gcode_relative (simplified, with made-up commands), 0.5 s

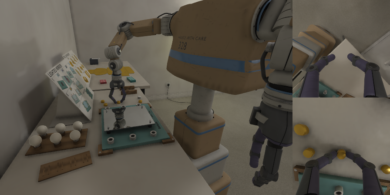R 304 -403 15, 0 0 -100, -100 1 0, 21, tips 0 -19 146, 0 19 146. L 240 377 171, 0 0 -100, 79 61 0, 30, tips 0 24 146, 0 -23 147. Base. Camera 545 479 425, -41 -82 -39, -90 45 1

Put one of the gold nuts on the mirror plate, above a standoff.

T1 G91 G1 X-0.7 Y6.1 Z21.9 A0.0 B0.1 C2.5 S4.6
T1 M100 (thumb) 0.0 3.2 -1.0
T1 M100 (index) 0.0 -5.1 -2.0
T2 G91 G1 X0.0 Y-0.4 Z0.2 A0.0 B0.0 C0.0 S29.8
